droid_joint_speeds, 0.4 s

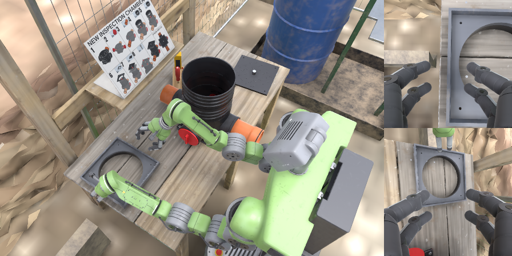R joints -23 15 80 43 54 -130 70, 605 57 350, 47 32 -82, 87 -3 49, 51, tips 19 -34 147, 18 34 146, -18 34 146, -18 -34 147. L joints 10 23 43 45 36 -101 112, 721 289 131, 47 0 -89, 0 -100 0, 52, tips 18 34 146, 18 -33 147, -18 -34 146, -18 34 147. Torso joints 512. Base. Camera 75 525 1474, 30 -47 -83, -84 -54 0

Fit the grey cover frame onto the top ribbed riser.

[0.00, 0.01, 0.00, -0.01, 0.01, -0.01, 0.01, 0.59, 0.000, 0.000, 0.000, 0.000, 0.000, 0.000, 0.000, 0.000, 0.000, 0.000, 0.000, 0.000, 0.00, 0.01, -0.01, 0.01, 0.01, -0.01, 0.01, 0.59, 0.000, 0.000, 0.000, 0.000, 0.000, 0.000, 0.000, 0.000, 0.000, 0.000, 0.000, 0.000, -0.081, 0.000, 0.000, 0.000]
